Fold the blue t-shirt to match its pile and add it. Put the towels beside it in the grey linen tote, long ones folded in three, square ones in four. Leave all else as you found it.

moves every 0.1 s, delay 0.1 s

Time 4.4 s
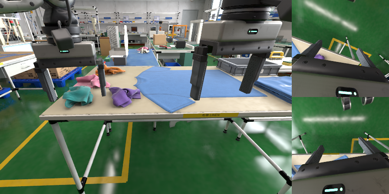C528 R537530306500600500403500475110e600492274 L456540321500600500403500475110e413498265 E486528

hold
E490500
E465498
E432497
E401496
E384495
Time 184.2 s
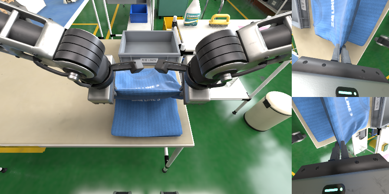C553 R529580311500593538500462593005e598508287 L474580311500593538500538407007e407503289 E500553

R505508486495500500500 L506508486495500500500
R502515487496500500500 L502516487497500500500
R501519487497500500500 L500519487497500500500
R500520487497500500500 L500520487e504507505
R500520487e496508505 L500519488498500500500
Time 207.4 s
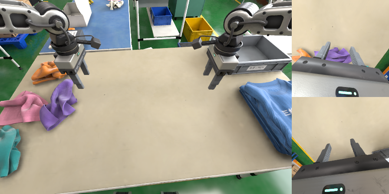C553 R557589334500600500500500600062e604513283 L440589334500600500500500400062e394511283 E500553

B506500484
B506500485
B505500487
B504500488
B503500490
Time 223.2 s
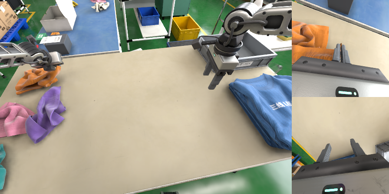C553 R557589334500600500500500600062e604513284 L385609381480575563595500530004e394532284 E500553

hold
hold
R501498499500500503500 L502483498501502501500
R502495499500500506496 L504466496502503501500
R504493498500500507500 L505457495503503501500
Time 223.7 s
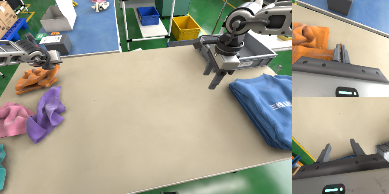C553 R558588334496600500500500600060e606513282 L386602380481574564596500528004e391528281 E500553

R504494498500500507496 L505459495503503501500
R503494499500500507500 L505460495502503501500
R503494499500500506500 L505460495502503501500e489482485
R503494498500500506500 L505459495503503502500e491481486
R503494498500500507496 L505459495503503502500
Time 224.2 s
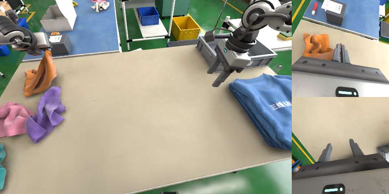C553 R560584333484599500500500600056e611514277 L389580377482570569597501523004e384518273 E500553

R502494499500500507500 L505459495502503501500
R503495499500500507500 L505460495502503501500
R503494499500500507500 L505460495503503501500
R503494498500500507500 L507460495503503501500
R501495498500500508500 L515463495502504501500e498488493
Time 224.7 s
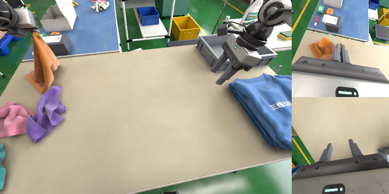C553 R561581332471596500500500600052e615516272 L392558375485566573598503518004e380512266 E500553

R499496498500500510497 L525467496501504500500e501486496
R498496498500500511497 L531469496501504499500
R498497498500500512500 L531469496501504499500
R498496498500500512500 L530469496501504499500
R498496498500500511500 L531469496501504500500
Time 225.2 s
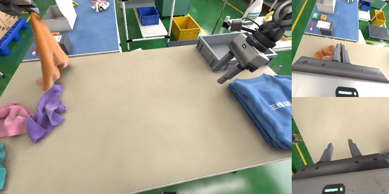C553 R560579331453588500500500600049e619520267 L406541372490565576599501512004e382506265 E500553

R498496498500500511500 L531468496501505500500
R498496498500500511500 L531469495501505499500
R498496498500500511500 L531469496501504499500e509484504
R498496498500500512500 L531469496501504499500e511482505
R499497498500500512500 L531469496501504499500
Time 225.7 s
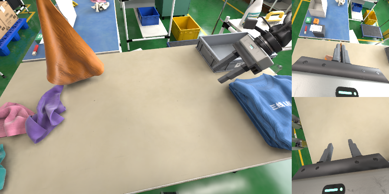C553 R559577330436577500500500600049e621523264 L423524370496563578600500504004e386498267 E500553

R498497498500500511500 L531470494501504499500
R493495498500500510500 L531477486501503500500
R490495498500500510500 L533485478
R488495498500500510500 L533489474
R489495499500500510500 L534490473
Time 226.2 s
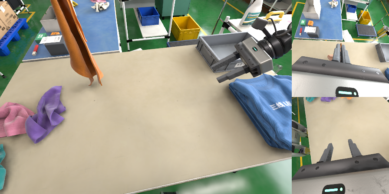C553 R556575329422563500500500600049e622526262 L440513362500562579600500500004e390492268 E500553

R489495499500500510500 L534491473e511483499
R488495498500500510500 L534490473
R488495498500500509500 L533490473
R488495498500500509500 L533490474
R488495499500500510500 L534490474
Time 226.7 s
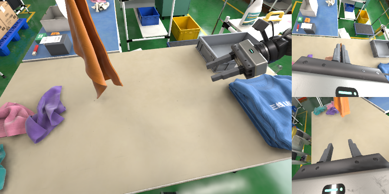C553 R549572328413548500499500600049e621529262 L458508348500562579600500500004e396483268 E500553

R488496498500500510500 L534490473
R489495498500500510500 L534490473e521480500
R488494498500500510500 L534490474e523479499
R488495499500500510500 L534490473
R489496499500500509500 L531491475
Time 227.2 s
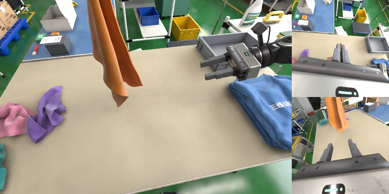C553 R543570327405532499499500600049e621533263 L476503333500562579600500500004e408473268 E500553

R493497499 L519494485
R498499499500500502500 L507498495
hold
hold
R500500500
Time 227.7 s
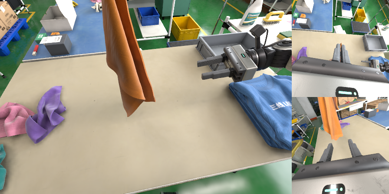C553 R541569327404527499499500600049e621534263 L481502329500562578600500500004e411471268 E500553

hold
hold
hold
hold
hold
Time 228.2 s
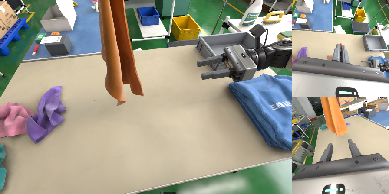C553 R541569327404527499499500600049e621534263 L481502329500562578600500500004e411471268 E500553

hold
hold
hold
hold
hold
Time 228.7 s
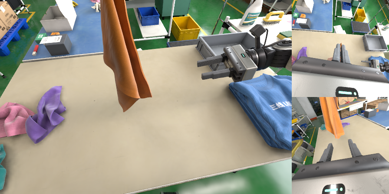C553 R541569327404527499499500600049e620534263 L481502329500562578600500500004e411471268 E500553

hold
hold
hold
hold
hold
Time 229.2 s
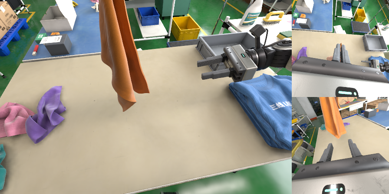C553 R541569327404527499499500600049e620534263 L481502329500562578600500500004e411471268 E500553

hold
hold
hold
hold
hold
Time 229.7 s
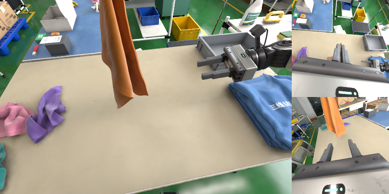C553 R541569327404527499499500600049e620534263 L481502329500562578600500500004e411471268 E500553

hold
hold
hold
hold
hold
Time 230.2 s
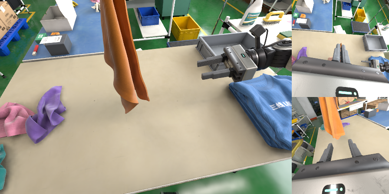C553 R541569327404527499499500600049e621534263 L481502329500562578600500500004e411471268 E500553

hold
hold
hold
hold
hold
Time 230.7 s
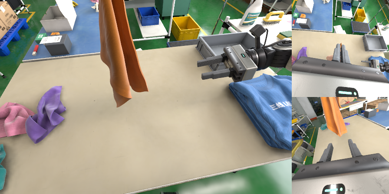C553 R541569327404527499499500600049e621534263 L481502329500562578600500500004e411471268 E500553

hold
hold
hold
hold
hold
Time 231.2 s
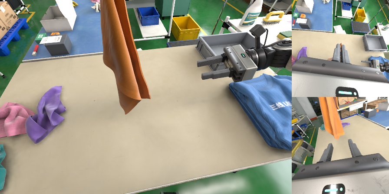C553 R541569327404527499499500600049e621534263 L481502329500562578600500500004e411471268 E500553

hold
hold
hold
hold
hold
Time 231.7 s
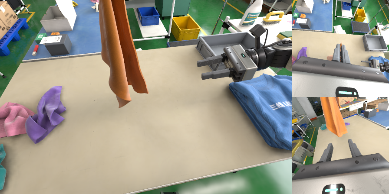C553 R541569327404527499499500600049e620534263 L481502329500562578600500500004e411471268 E500553

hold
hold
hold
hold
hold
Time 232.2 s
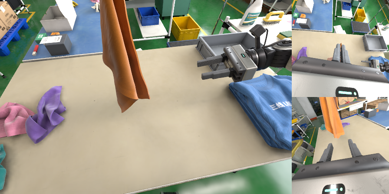C553 R541569327404527499499500600049e620534263 L481502329500562578600500500004e411471268 E500553

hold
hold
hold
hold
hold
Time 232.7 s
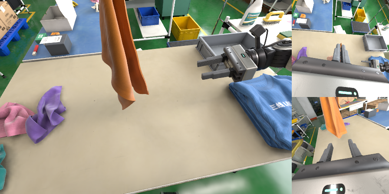C553 R541569327404527499499500600049e620534263 L481502329500562578600500500004e411471268 E500553

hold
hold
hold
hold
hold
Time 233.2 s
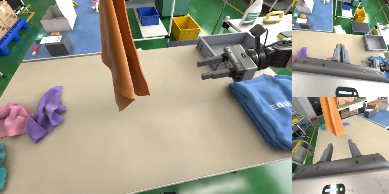C553 R541569327404527499499500600049e621534263 L481502329500562578600500500004e411471268 E500553

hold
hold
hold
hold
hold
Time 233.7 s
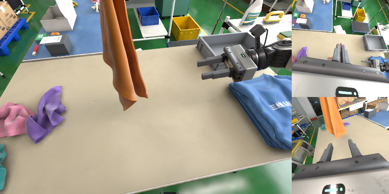C553 R541569327404527499499500600049e621534263 L481502329500562578600500500004e411471268 E500553

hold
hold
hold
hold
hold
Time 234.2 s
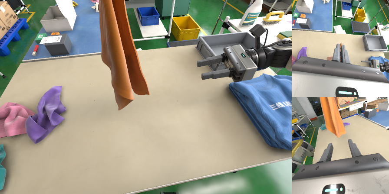C553 R541569327404527499499500600049e620534263 L481502329500562578600500500004e411471268 E500553

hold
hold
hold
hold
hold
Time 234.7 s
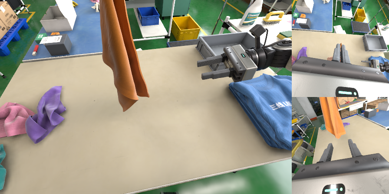C553 R541569327404527499499500600049e621534263 L481502329500562578600500500004e411471268 E500553

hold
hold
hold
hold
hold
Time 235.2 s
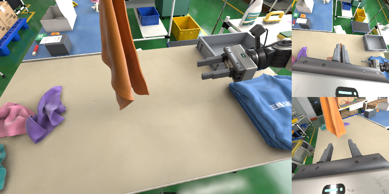C553 R541569327404527499499500600049e620534263 L481502329500562578600500500004e411471268 E500553

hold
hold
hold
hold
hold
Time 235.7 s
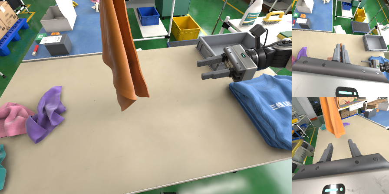C553 R541569327404527499499500600049e620534263 L481502329500562578600500500004e411471268 E500553

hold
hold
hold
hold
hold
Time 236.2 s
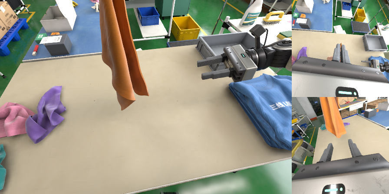C553 R541569327404527499499500600049e621534263 L481502329500562578600500500004e411471268 E500553

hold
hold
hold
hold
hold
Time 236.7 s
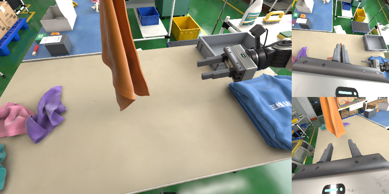C553 R541569327404527499499500600049e620534263 L481502329500562578600500500004e411471268 E500553

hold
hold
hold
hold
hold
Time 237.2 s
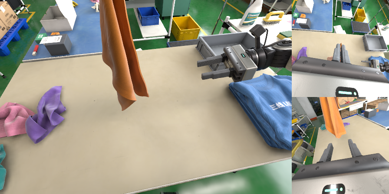C553 R541569327404527499499500600049e621534263 L481502329500562578600500500004e411471268 E500553

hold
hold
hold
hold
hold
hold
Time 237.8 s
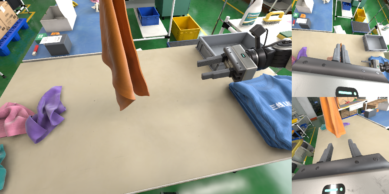C553 R541569327404527499499500600049e620534263 L481502329500562578600500500004e411471268 E500553

R498500499 L499501500500506500500
R495499498 L498502500500512500500
R493498497 L497502500500515500500
R494498497 L497502500500515500500
R495499497e501496499 L497503500500515500500
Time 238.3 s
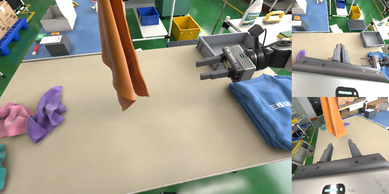C553 R539569326404527499499500600049e621533263 L480502330512562577599500484004e403476268 E500553

R494499497500500500497 L497503500500515499500
R494498497 L497503500500514499500
R494498497 L497503500500514500500
R494498497 L498503500500515500500
R494498497 L498503500500515500500
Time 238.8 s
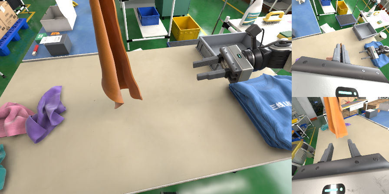C553 R536568324404527499499500600046e621532263 L479504330532562572591500459004e393486267 E500553

R494499497 L497503500500515500500e487513495
R495499497 L497503500500515500500
R494499497 L497502500500514500500
R494499497500500500497 L497503500500514500500
R494498497 L497503500500515500500
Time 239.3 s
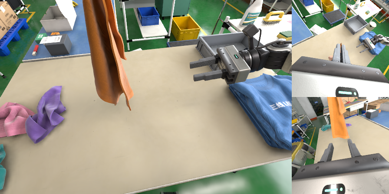C553 R533567323404527499499500600045e621532263 L477505330550562561577500437004e387493265 E500553

R495498497 L498503500500514500500
R497499499 L498501500500509500500
R499500500
hold
hold
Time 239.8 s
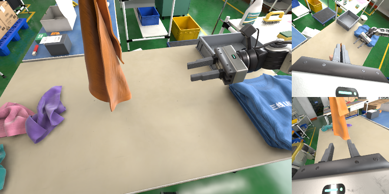C553 R531567322404527499499500600043e621532263 L476506330559562552566500425004e386497266 E500553

hold
hold
hold
hold
hold
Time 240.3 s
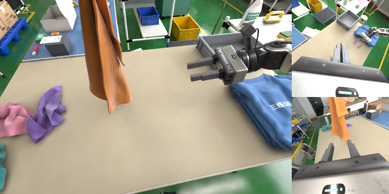C553 R531567322404527499499500600043e621532263 L476506330559562552566500425004e386497266 E500553

hold
hold
hold
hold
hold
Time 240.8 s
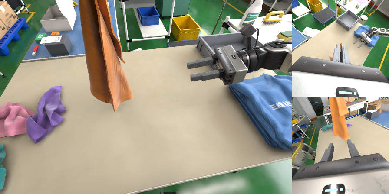C553 R531567322404527499499500600043e621532263 L476506330559562552566500425004e386497266 E500553

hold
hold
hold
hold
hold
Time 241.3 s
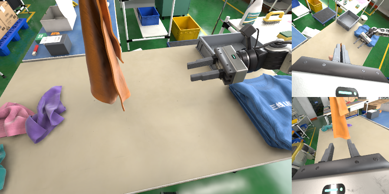C553 R531567322404527499499500600043e621532263 L476506330559562552566500425004e386497266 E500553

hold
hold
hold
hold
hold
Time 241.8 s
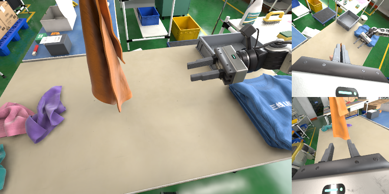C553 R531567322404527499499500600043e621532263 L476506330559562552566500425004e386497266 E500553

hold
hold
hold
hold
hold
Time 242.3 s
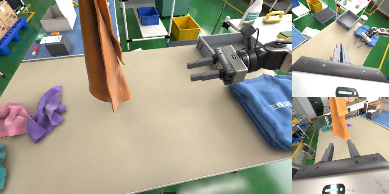C553 R531567322404527499499500600043e621532263 L476506330559562552566500425004e386497266 E500553

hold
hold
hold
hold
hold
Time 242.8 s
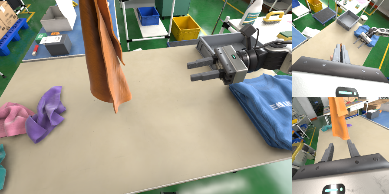C553 R531567322404527499499500600043e621532263 L476506330559562552566500425004e386497266 E500553

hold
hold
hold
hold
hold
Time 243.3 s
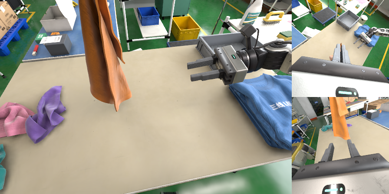C553 R531567322404527499499500600043e621532263 L476506330559562552566500425004e386497266 E500553

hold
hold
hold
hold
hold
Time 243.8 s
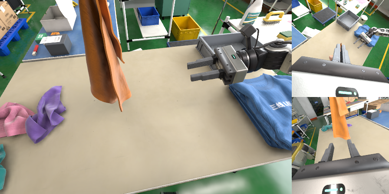C553 R531567322404527499499500600043e621532263 L476506330559562552566500425004e386497266 E500553

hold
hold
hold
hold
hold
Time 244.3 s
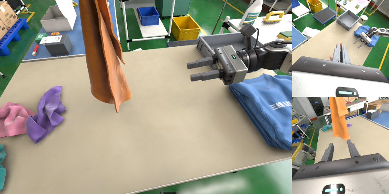C553 R531567322404527499499500600043e621532263 L476506330559562552566500425004e386497266 E500553

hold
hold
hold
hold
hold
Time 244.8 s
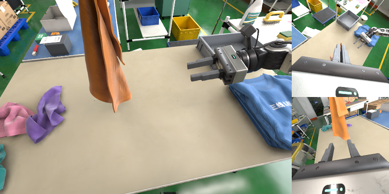C553 R531567322404527499499500600043e621532263 L476506330559562552566500425004e386497266 E500553

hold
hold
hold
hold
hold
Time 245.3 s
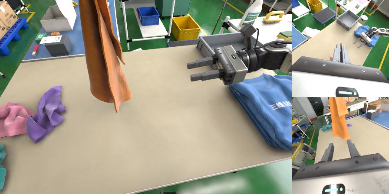C553 R531567322404527499499500600043e621532263 L476506330559562552566500425004e386497266 E500553

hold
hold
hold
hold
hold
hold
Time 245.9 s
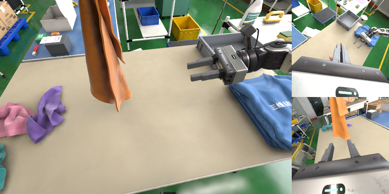C553 R531567322404527499499500600043e621532263 L476506330559562552566500425004e386497266 E500553

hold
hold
R487496497500507501500
R473492495501513502497
R467489493501516503500
R468489494501516503500
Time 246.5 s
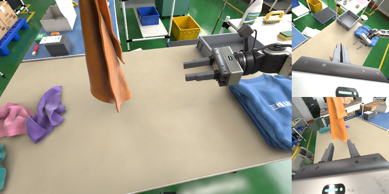C553 R524564321404525511511499599040e622532261 L476506330559562552566500425004e386497266 E500553

R468490495500516503500
R468490495500516503496
R468489494501516502500
R469490495501516502500
R471493500501516502500e484504527
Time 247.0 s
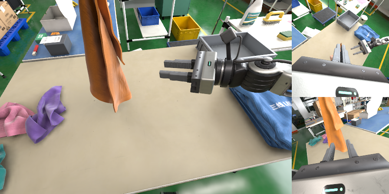C553 R507559317410520539540500592036e619531267 L476506330559562552566500425004e386497266 E500553

R474497504501515501500e478510530
R475499506501514501500e475510532
R476499507501513501497e471510532
R476499507500514501497
R477499507500513500500
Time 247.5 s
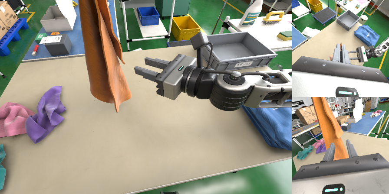C553 R493557319423517561562500579033e604537283 L476506330559562552566500425004e386497266 E500553

R485499504500508500500
hold
hold
hold
L500500500
